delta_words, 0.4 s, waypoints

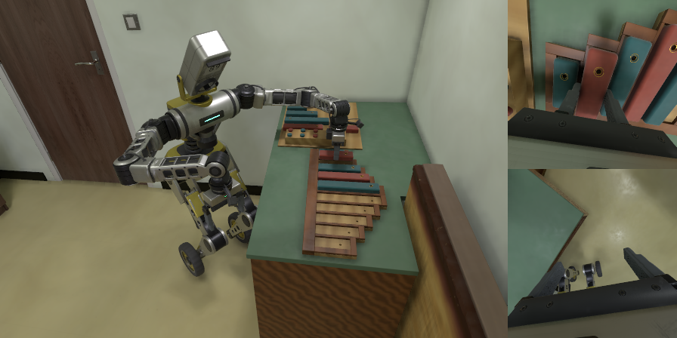R -140 753 763, 0 100 0, -77 0 -64, 110. L 291 806 1160, 0 100 0, -18 0 -98, 43. Base. Camera 1652, -4 60 80, 100 7 0

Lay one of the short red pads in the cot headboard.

R right 0 L down 8 near 2 tipaway 0 close 10 B500500500
